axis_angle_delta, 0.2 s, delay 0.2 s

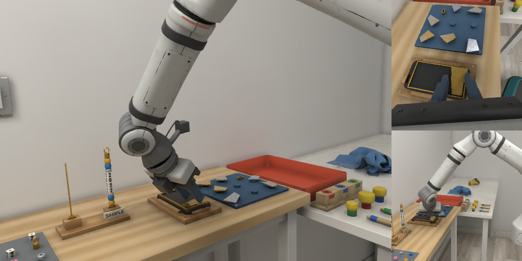R 612 243 46, 38 -53 -76, -81 -58 0, 32. Camera -109 401 320, 96 -23 -17, -24 -97 -5

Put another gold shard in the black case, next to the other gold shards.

position: 4.2 -2.0 2.1; rotation: 0.07 -0.12 0.99 12.2; gripper: 5.0
